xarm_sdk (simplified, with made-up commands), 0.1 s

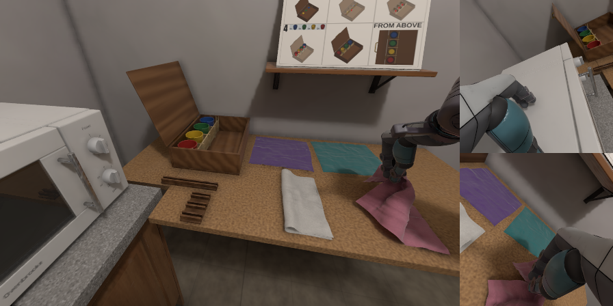R 535 -515 1030, -8 -19 -98, 92 -40 1, 0, tips 22 48 154, 30 65 155, 6 62 155. L 495 428 1213, 0 0 -100, -100 0 0, 119, tips 21 14 152, 30 -130 154, 6 -130 154. Base. Head -12 31. Camera 247 -18 1327, 84 -17 -52, -20 -98 0
right.set_servo_cartesian([535.4, -515.4, 1030.1, 179.6, 11.9, 66.3])
right.set_gripper_position(0)
right.move_thumb(21.6, 47.5, 154.3)
right.move_index(29.8, 64.8, 155.2)
right.move_middle(6.0, 62.0, 155.2)
left.set_servo_cartesian([494.6, 427.8, 1213.1, 180.0, 0.1, -90.0])
left.set_gripper_position(850)
left.move_thumb(21.4, 13.5, 151.9)
left.move_index(29.9, -129.6, 153.6)
left.move_middle(5.8, -130.1, 154.5)
base.move(0.0, 0.0, 0.0)
head.move(-11.6, 31.5)

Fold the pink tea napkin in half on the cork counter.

right.set_servo_cartesian([543.4, -498.5, 1026.9, 179.9, 15.3, 66.4])
right.move_thumb(23.2, 65.7, 148.4)
right.move_index(29.1, 54.2, 151.2)
right.move_middle(6.7, 55.7, 152.1)
left.set_servo_cartesian([494.8, 427.8, 1213.0, 180.0, 0.0, -90.0])
base.move(0.2, -0.1, 0.0)
head.move(-11.5, 31.5)
